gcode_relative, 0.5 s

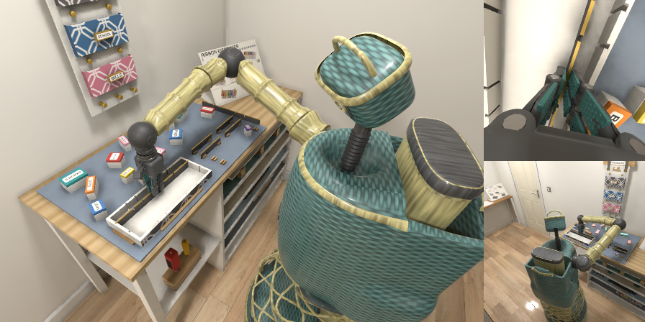R 654 8 50, 0 0 -100, 97 -26 0, 9. Base. Camera 195 574 768, 18 -73 -66, -96 -27 3

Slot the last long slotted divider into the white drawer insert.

G91 G1 X-0.9 Y-2.0 Z23.3 A0.0 B0.0 C0.0 S14.0
